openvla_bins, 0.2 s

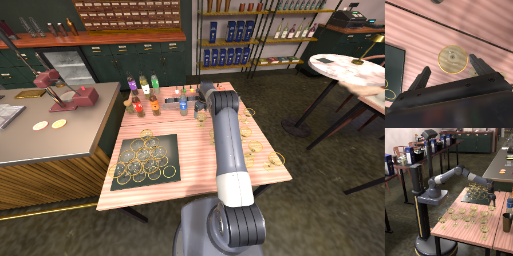R 60 -106 950, -10 60 80, 71 -52 48, 98. Base. Head -7 48. Camera 777, 0 -67 -74

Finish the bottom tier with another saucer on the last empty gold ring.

131 130 138 128 127 127 228 128 128 128 128 128
